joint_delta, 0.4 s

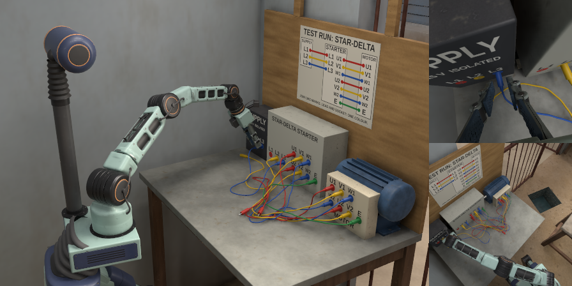R joints -43 56 -21 47 8 52 22, 708 404 89, 47 9 -88, 18 -98 -1, 29. Torso joints 213. Base. Camera -121 -1508 949, 29 87 -38, 95 -32 -1

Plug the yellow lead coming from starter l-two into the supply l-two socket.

R541399567577528594285500 B500500500
